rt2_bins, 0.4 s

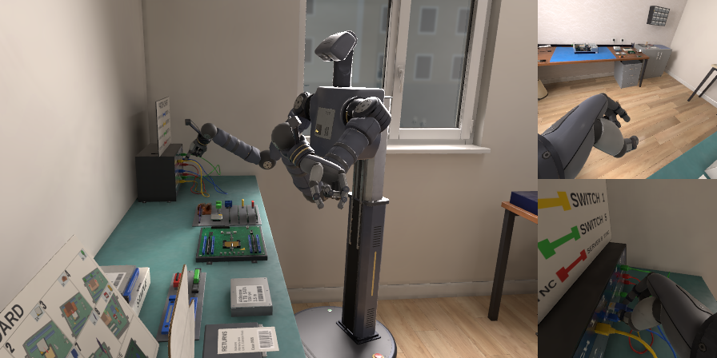R 537 -571 175, 52 -25 -82, -40 -91 3, 2, tips 16 34 124, 16 57 126, 6 45 63, -10 43 56, -22 42 51. L 463 608 286, 27 61 -74, 91 -42 -1, 17, tips 15 -24 124, 15 -70 125, 6 -43 74, -10 -40 66, -22 -39 59. Base. Camera 964 1389 577, -39 -89 -25, -92 40 1

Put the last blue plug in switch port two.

0 133 127 128 126 127 131 255 128 128 128 128 128 128 128 128 128 128 128 128 128 128 128 128 128 128 128 128 128 209 128 128 128 128 128 128 128 128 128 128 128 128 128 128 128 128 128 128
